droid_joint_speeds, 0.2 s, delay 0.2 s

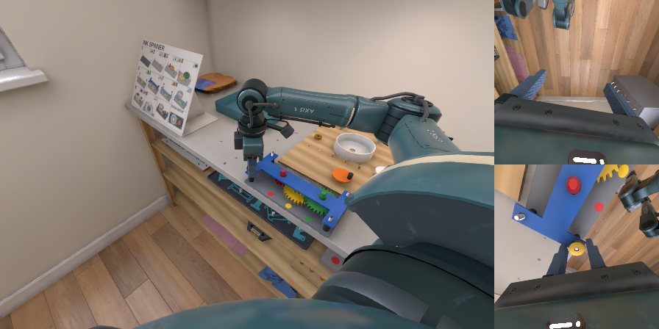R joints 71 63 -72 107 -98 94 166, 435 -311 60, 0 0 -100, -83 56 0, 35. L joints 111 76 -97 139 -76 95 -117, 289 269 150, 0 0 -100, 0 100 0, 110. Torso joints 340. Base. Head -36 42. Camera 97 -49 455, 60 -44 -67, -59 -81 0

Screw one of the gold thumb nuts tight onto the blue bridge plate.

[0.16, 0.02, -0.20, 0.00, 0.05, -0.07, -0.95, 0.68, 0.00, 0.00, 0.00, 0.00, 0.00, 0.00, 0.00, 0.00, 0.000, 0.000, 0.000, 0.00, 0.00, 0.00]
